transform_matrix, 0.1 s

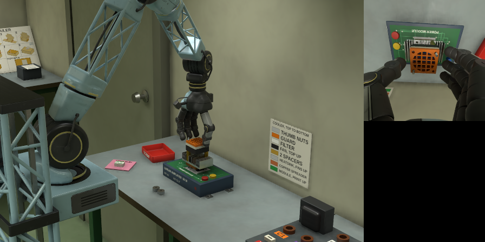R 643 103 175, 0 0 -100, 6 100 0, 76, tips 0 -51 176, 30 48 178, 0 48 178, -30 48 178. Camera -611 -1433 896, 58 75 -32, 79 -61 0
matrix: -0.998 0.055 0.003 0.643 0.055 0.998 -0.001 0.103 -0.003 -0.001 -1.000 0.175; gripper: 0.076; thumb: 0.000 -0.051 0.176; index: 0.030 0.048 0.178; middle: 0.000 0.048 0.178; ring: -0.030 0.048 0.178

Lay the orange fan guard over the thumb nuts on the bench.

matrix: -0.998 0.056 0.006 0.643 0.056 0.998 -0.001 0.103 -0.006 -0.001 -1.000 0.166; gripper: 0.062; thumb: 0.000 -0.043 0.176; index: 0.030 0.040 0.178; middle: 0.000 0.040 0.178; ring: -0.030 0.040 0.178
